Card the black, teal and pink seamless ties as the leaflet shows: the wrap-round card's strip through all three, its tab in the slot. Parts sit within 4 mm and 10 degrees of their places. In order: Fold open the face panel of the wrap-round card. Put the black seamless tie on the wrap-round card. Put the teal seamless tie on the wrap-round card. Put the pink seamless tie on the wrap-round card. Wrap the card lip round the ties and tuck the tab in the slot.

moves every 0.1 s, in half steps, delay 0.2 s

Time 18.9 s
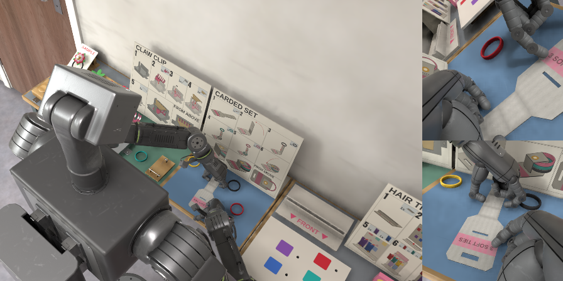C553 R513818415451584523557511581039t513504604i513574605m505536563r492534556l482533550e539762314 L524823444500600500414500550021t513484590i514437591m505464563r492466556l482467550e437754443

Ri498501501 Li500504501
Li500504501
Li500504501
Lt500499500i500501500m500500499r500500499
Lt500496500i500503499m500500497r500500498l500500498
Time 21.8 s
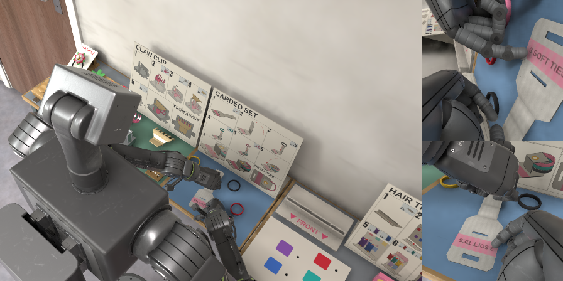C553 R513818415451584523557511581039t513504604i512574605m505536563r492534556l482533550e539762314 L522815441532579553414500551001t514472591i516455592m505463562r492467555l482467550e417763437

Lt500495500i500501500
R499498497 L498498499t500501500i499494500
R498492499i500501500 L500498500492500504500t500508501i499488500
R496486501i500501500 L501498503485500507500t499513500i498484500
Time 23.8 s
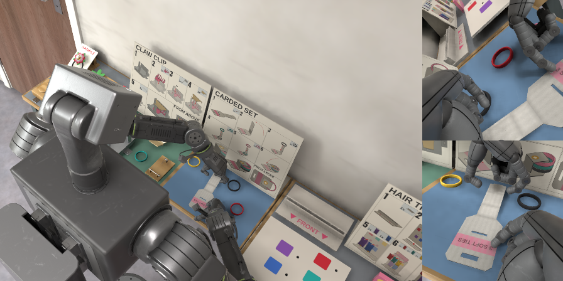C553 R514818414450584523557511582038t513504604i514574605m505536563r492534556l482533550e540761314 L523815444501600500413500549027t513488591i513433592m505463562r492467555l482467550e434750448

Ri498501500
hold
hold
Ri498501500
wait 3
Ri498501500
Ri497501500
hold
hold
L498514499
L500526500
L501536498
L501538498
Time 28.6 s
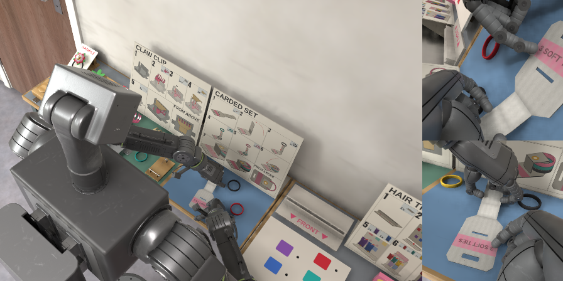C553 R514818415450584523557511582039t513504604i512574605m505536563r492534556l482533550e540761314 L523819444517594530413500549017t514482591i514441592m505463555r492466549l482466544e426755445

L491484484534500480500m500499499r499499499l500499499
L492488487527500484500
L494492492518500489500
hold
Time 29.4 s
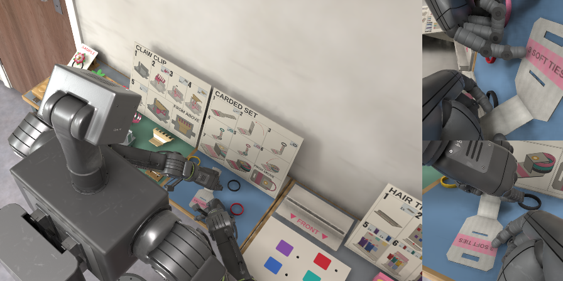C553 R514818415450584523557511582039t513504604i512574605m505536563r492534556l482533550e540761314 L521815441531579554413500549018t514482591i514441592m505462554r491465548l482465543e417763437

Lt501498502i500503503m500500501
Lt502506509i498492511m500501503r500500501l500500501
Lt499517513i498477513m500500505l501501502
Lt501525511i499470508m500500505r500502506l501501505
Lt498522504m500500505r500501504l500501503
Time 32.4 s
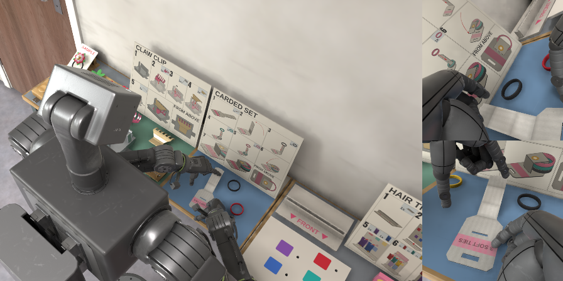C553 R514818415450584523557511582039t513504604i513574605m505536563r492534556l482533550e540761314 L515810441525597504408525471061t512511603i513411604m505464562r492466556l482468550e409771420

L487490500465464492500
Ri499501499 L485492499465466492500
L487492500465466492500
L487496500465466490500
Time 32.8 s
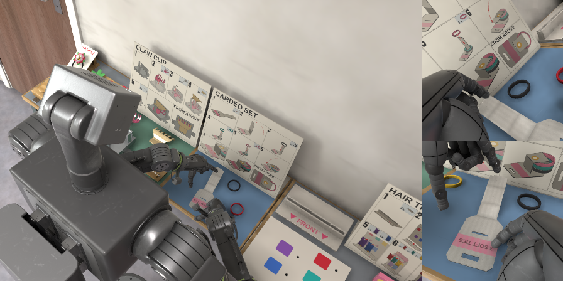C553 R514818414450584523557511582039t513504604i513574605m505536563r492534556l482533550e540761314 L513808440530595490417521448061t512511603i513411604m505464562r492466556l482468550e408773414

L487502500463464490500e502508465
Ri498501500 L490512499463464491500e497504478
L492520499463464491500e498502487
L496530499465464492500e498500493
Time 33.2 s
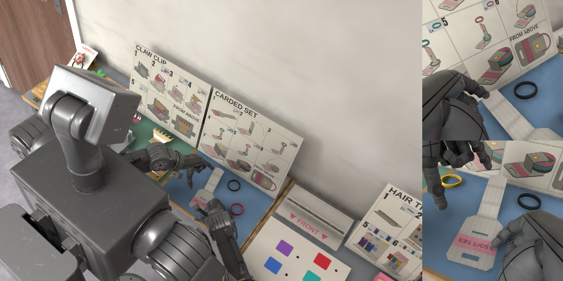C553 R514818415450584523557511582039t513504604i513574605m505536563r492534556l482533550e540761314 L512807440538590478430512430061t512511603i513411604m505464562r492466556l482468550e408775407

Ri498500501 L498538499465466490500e501500492
L501544498465466490500e501500498
L506542494467468491500e506500502
L524532485475476493500e518502504
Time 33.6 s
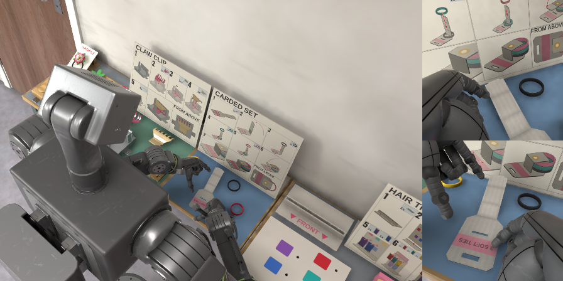C553 R514818415450584523557511582039t513504604i513574605m505536563r492534556l482533550e540761314 L511811440547582468446499416061t512511603i513411604m505464562r492466556l482468550e408775405

L532514475484484497500e522502503
L524494466e509500505
L507478462e490498503
L490474456e477500492
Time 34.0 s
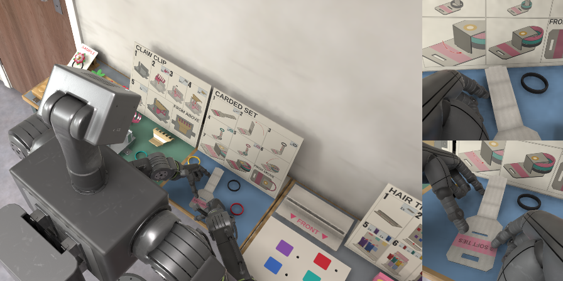C553 R514818415450584523557511582039t513504604i512574606m505536563r492534556l482533550e540761314 L514817438556575464458487410061t512511603i513411604m505464562r492466556l482468550e410775406

Ri499502499 L480480453
L476490452i501502501
L476502452
L478514454i501503501
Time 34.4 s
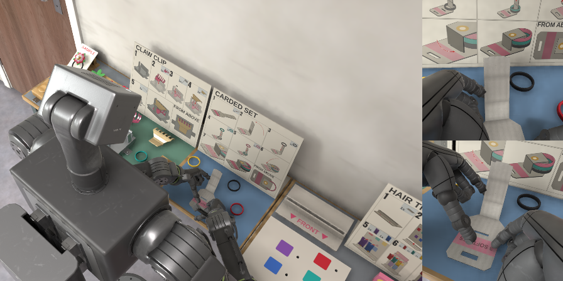C553 R514818414450584523557511582039t513504604i512574606m505536563r492534556l482533550e540761314 L514813431556574464460486409062t512511603i512409603m505464562r492466556l482468550e407775405

L479524461
L483530469
L486530478
L492520487
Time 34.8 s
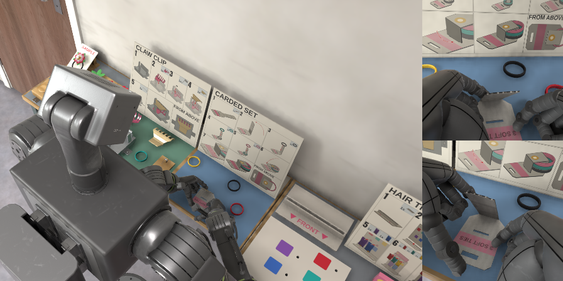C553 R514818414450584523557511582039t513504604i513575605m505536563r492534556l482533550e540761314 L511815424556574464460487410060t512511603i513411604m505464562r492466556l482468550e403775399

hold
Ri499500500
hold
Li498503500
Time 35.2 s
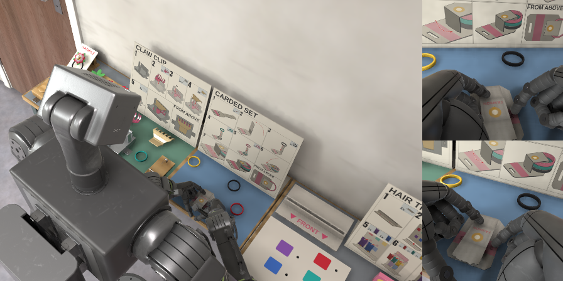C553 R514818414450584523557511582039t513504604i513575605m505536563r492534556l482533550e540761314 L509818422556574464459487410061t512511603i514410603m505464562r492466556l482468550e402775397

Li498504501
Li498506501
Ri499500501 Li497507502
Li497509502
L499498502i497510502
L503484510i497512503
L508472520i498512503
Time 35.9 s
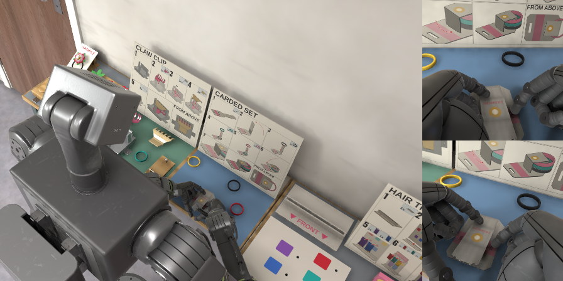C553 R514818414450584523557511582039t513504604i513574606m505536563r492534556l482533550e540761314 L509818422557574464459487409061t512511603i514411603m505464562r492466556l482468550e402775396

Ri498500500 L517468531i499510502
L514470541i501496499
L500474549i501490498
L481476549i501488498
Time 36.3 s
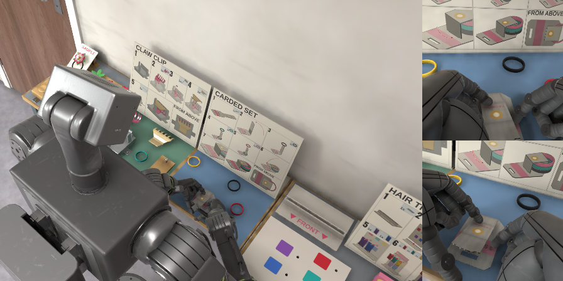C553 R514818414450584523557511582039t513504604i513574606m505536563r492534556l482533550e540761314 L510815424556574464459487410055t512511603i512423606m505464562r492466556l482468550e403775399

Ri499501499 L466476543
L463480534
L472486520
hold
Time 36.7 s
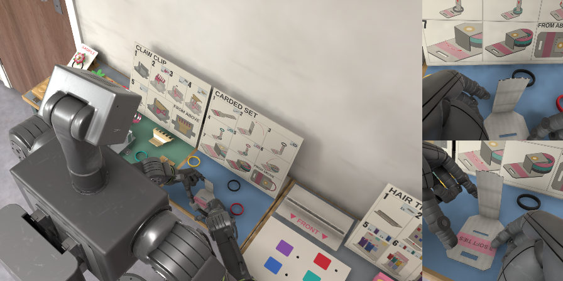C553 R514818415450584523557511582038t513504604i512574606m505536563r492534556l482533550e540761314 L509811431556574464459486410061t512511603i513412604m505464562r492466556l482468550e402774405

hold
hold
hold
Ri498500500
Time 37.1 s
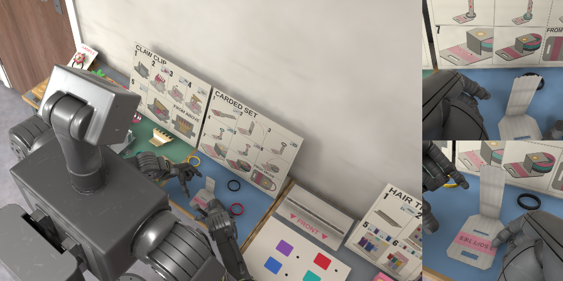C553 R514818414450584523557511582039t513504604i513574605m505536563r492534556l482533550e540761314 L506809434556574464459486410060t512511603i513413604m505464562r492466556l482468550e399774407

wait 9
Ri499500501
hold
hold
hold
hold
Ri499501499
hold
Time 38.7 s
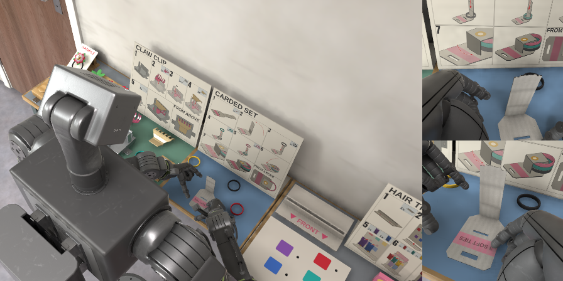C553 R514818414450584523557511582038t513504604i513574606m505536563r492534556l482533550e540761314 L506809434556574464459486410060t512511603i513413604m505464562r492466556l482468550e399774407

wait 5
R496496499i499500500 L498502495t500490502i500504501
R496486501 L497504490501502503500t500489502i500510501
R506466506498506499500 L494506485502504505500i500512500
R521448512500514500500 L494506481504504506500t500495500e497498501
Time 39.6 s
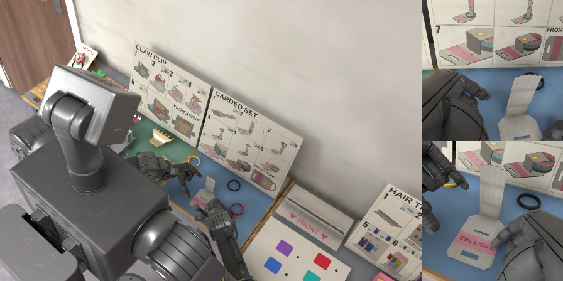C553 R514818414450584523557512582039t513504604i512575605m505536563r492534556l482533550e540761314 L506810434556574464459486410055t512507604i513416605m505464562r492466556l482468550e399774406

R543442521505526498500i501500500 L494506481504504506500t501496500i500501499e496498499
R557446530508536496500 L495506479504504506500t500497500i500501500
R569458539510542497500 L496508482502504505500t500499500i500503500
R572468542510546497500 L496508482502504505500t500493500i500510500m500500499r500500499
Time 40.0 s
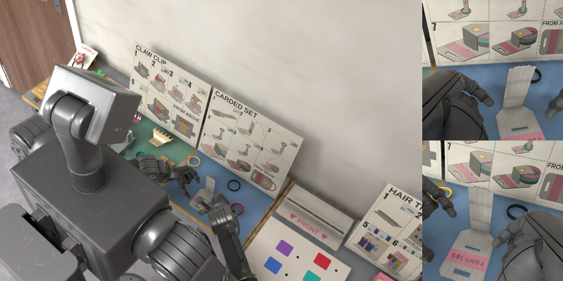C553 R518811417453584527564511576039t513504604i512574605m505536563r492534556l482533550e541761314 L505811431553577464458487410042t513499605i513425605m505464562r492466556l482468550e399773406

R574482542510548495500e471524524 L496506482502504505500t500499500i500502500m500500501r500500499
R574492544510548495500 L496506482504504506500t500498500i500497500r500501500
R572504544510548495500 L496506482504504506500t500501500m500500501r500500501
R569512540510546495500 L496506482504504506500
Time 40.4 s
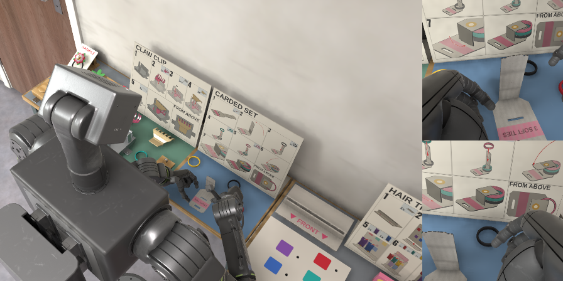C553 R530806424463583542581506559039t513504604i513574605m505536563r492534556l482533550e537763316 L504812428550579464456487411035t513495605i513431605m505464562r492466555l482468550e398774405

R558514535508540494500 L496506482502504505500
R544514526506530496500 L494508481502504505500
R526510515503520497500 L494510481502504505500
L495512479504504506500
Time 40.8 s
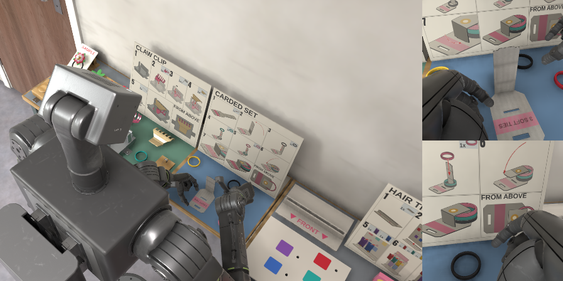C553 R541807431476581553592502539039t513504604i513574605m505536563r492534556l482533550e531768322 L504813426547581465455488412038t513495605i513426605m505464563r492466556l482468550e399774404

R504502501 L496518482504504506500
L496522486
L494524492501502503500
L495522496
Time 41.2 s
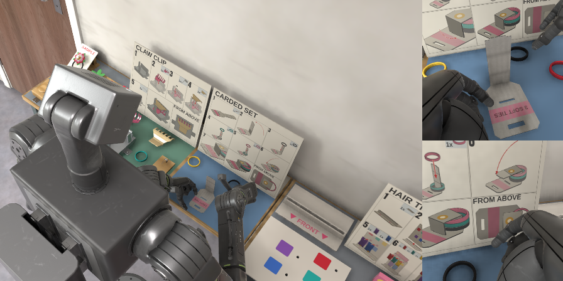C553 R544808432480581555595501533039t513504604i513574605m505536563r492534556l482533550e528769324 L503816423543583465453488412038t513495605i513426605m505464563r492466556l482468550e398774402

L494514498
hold
hold
hold
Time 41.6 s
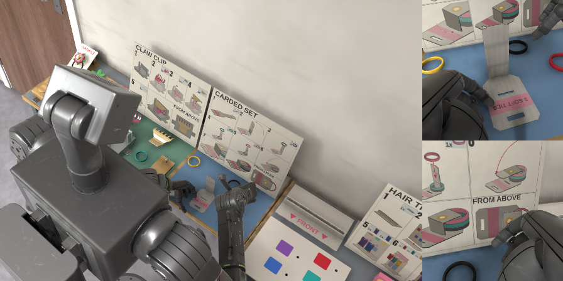C553 R544808432480581556595501532039t513504604i513574605m505536563r492534556l482533550e528769324 L502818422543584466453488413038t513495605i514426605m505464563r492466556l482468550e398774401

Li498500501
hold
R500498500
R499498502 Li497500500
Li497500499
hold
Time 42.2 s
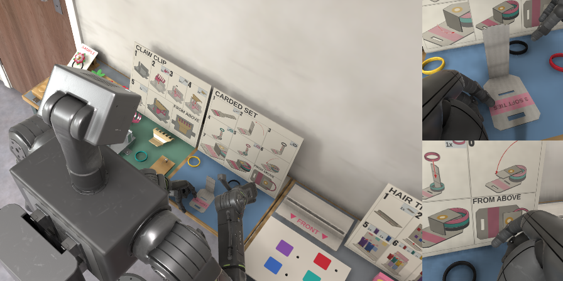C553 R544808432480581556595501532039t513504604i513574605m505536563r492534556l482533550e528769325 L502818422543584466453489413038t513496605i514426606m505464563r492466556l482468550e398774401

Li497500499
hold
hold
R494516513t500501500i500498500
R489536526t500506500i500493500m500500499r500500499l500500499 Li497500500
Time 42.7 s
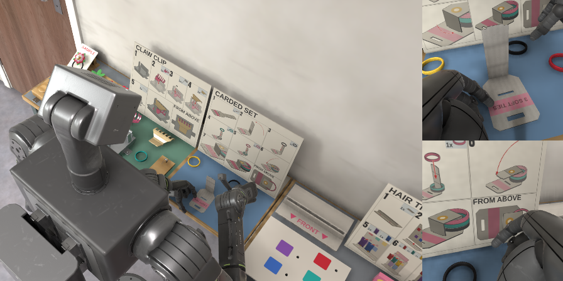C553 R544808433480581556595501532039t513504604i513574605m505536563r492534556l482533550e528769325 L502818422543584466453489413038t513496605i513426605m505464563r492466556l482468550e398774401

R484550535t500502500i500497500m500501500r500501500l501500500
R483554537t500503500i500496500m500500499r500500499
R485546533t500499500i500502500m500500501r500500501l500500501
R487538525e486502533
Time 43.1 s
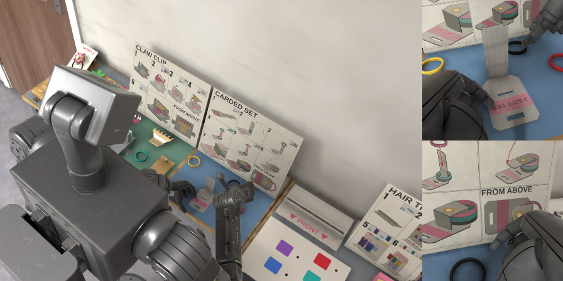C553 R543814436480581556595501532033t513507604i513570605m505537562r492534555l482533550e526770328 L502818422543584466452489413038t513496605i513426605m505464563r492466556l482468550e398774401

R492522516t500499500
hold
hold
Rt500503500i500497500m500500499
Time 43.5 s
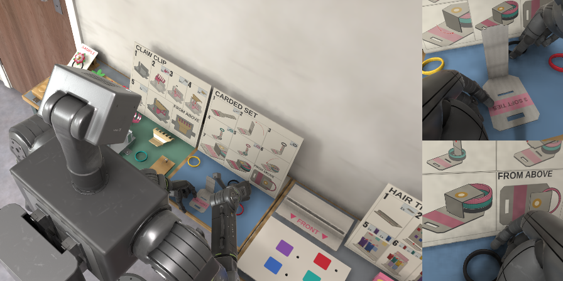C553 R541820440480581556595501533035t513507605i513571605m505536563r492534556l482533550e523771334 L502818422543584466452489413038t513496605i513426605m505464563r492466556l482468550e398774401

Rt500505500i500494500
hold
R498504499t500505500
Rt499504500
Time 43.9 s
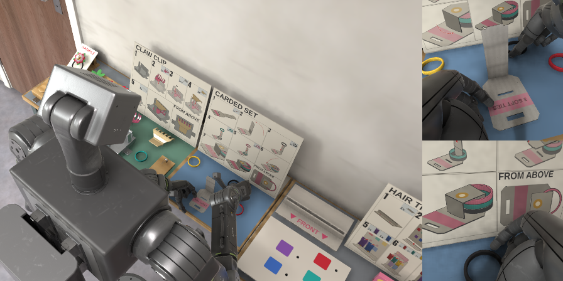C553 R541820441480581556595501532031t513509605i513569605m505537562r492534556l482533550e523771335 L502818422543584466452489413038t513496605i513426605m505464563r492466556l482468550e398774401

Rt499504500i500495500r500500499l501500499
Rt499508499i500490499m500500498r500500497l501500498 Li497500499
Rt499509499m500500497
Rt499509499i500490499l501500498
Rt499509499m500500497r500500498l500500498 Li496501500
Rm500500497r500500498
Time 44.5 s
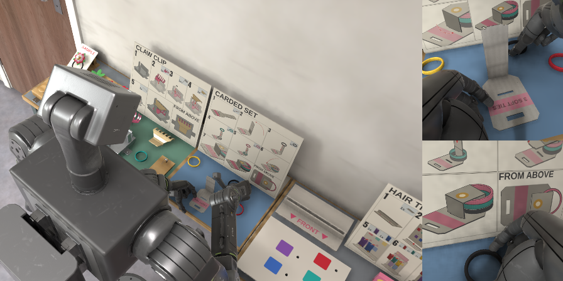C553 R541820441481581556595500532026t514513604i513566605m505537560r492534553l482533549e523771335 L502818422543584466452489413038t513496605i513425605m505464563r492466556l482468550e398774401

Rt500509499i501490499r500500498l500500498
hold
Rm500500497r500500498l500500498 Li497501500
hold
R496490499500498500500t499507499i500491499r500500498l500501498
R498466499501496503500t499506499i500492499m500501499r500501498
R494434498503492503500i499494499m500501500r500501499
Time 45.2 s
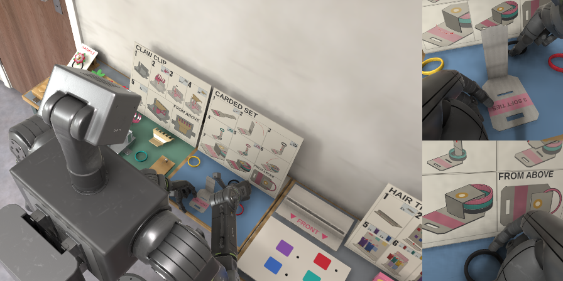C553 R541820441481581556595500532026t514513604i514566605m505537554r492533550l482533545e523771335 L502818422543584466452489413038t513496605i512426605m505464563r492466556l482468550e398774401

R489404496508484509500t500505500m500500501r500502500
R480394491511476512500i500495500m500500502l500500501
R468398487515468518500i501496500r500500501e567468460
R450414481517464518500m500500502r500500501l500500502
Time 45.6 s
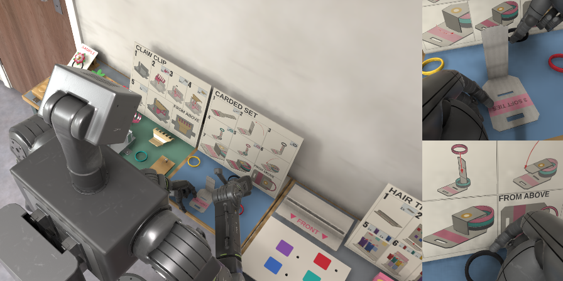C553 R540809441476579556593502537027t513512604i512565605m505537555r492535549l482534544e526770332 L502818422543584466452489413038t513496605i512426605m505464563r492466556l482468550e398774401

R424436474517466518500t501505500r500499502
R411458469514472515500 Li498500500
R413478470509480511500m500500501
R432492477506486506500t500504499
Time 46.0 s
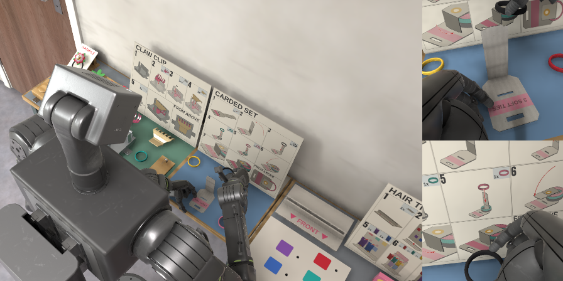C553 R532796438459571557584506553027t513512605i513566605m505537557r492535550l482534546e535766326 L502818422543584466452489413038t513496605i512426605m505464563r492466556l482468550e398774401

hold
R481500493
hold
hold
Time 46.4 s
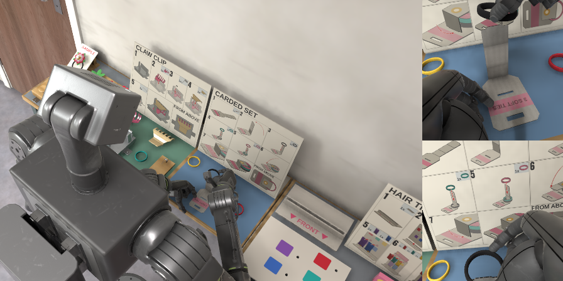C553 R521794434452567556580507560027t513512604i513566605m505537557r492534551l482534546e533767321 L502818422543584466452489413038t513496605i513426606m505464563r492466556l482468550e398774401

hold
R500510500499500502500
R499522502497500503500
R495522502497498501500 Li498500499
R492516506496498499500
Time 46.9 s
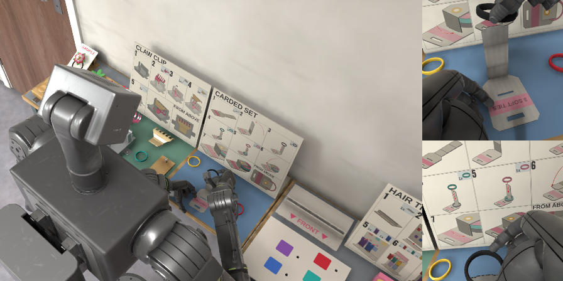C553 R521795434451567556580508560027t513512604i513566605m505537557r492534551l482534546e533767321 L502818422543584466452489413038t513496605i513426606m505464563r492466556l482468550e398774401

R492512504493500489500
R492512504489500483500 Li497500500
R493518502488500479500
R494530500488500481500e490506516
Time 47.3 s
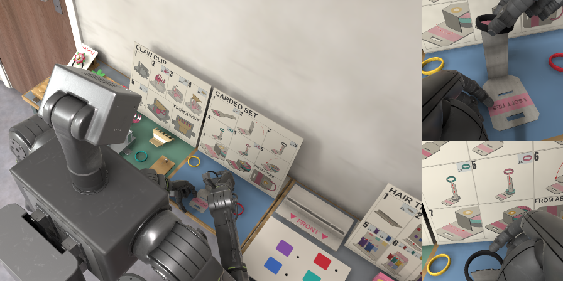C553 R520798435451569554579508560027t513512604i513566605m505537557r492534551l482534546e532767322 L502818422543584466452489413038t513496605i513426605m505464563r492466556l482468550e398774401

R496548499e489508509
R499566497e484508505
R497576497e478510501
R497578497499500497500e476510502
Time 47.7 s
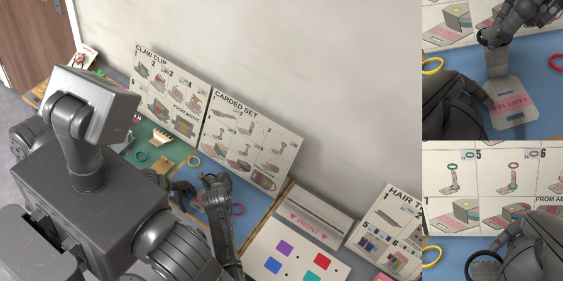C553 R520803435459576550580504560027t513512604i513566605m505537557r492534551l482534546e530768324 L502818422543584466452489413038t513496605i513426605m505464563r492466556l482468550e398774401

R498568495e478510503
R498554495e482508502
R495534496
R497516497
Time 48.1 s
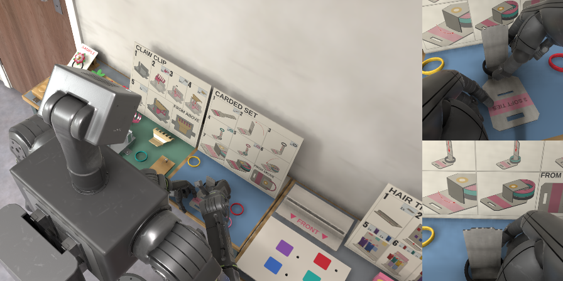C553 R520815435460577549580504560027t513512604i513566605m505537557r492534551l482534546e527770325 L502818422543584466452489413038t513496605i513426605m505464563r492466556l482468550e398774401

hold
hold
hold
Rt500502500i500498500
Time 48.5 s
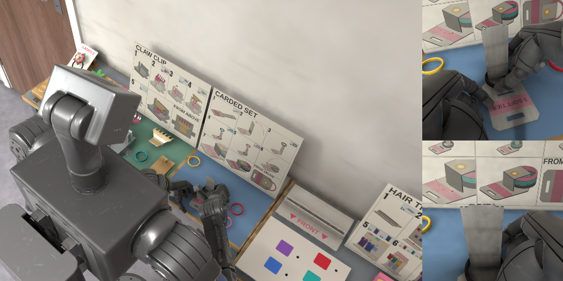C553 R520819434460578549580504560027t513512604i513566605m505537557r492534551l482534546e525771325 L502818422543584466452489413038t513496605i513426605m505464563r492466556l482468550e398774401

Rt500501500i500499500
Rt500499500i500501500
Rt500498500i500502500
Rt500498500i500502500
Rt500498500i500502500
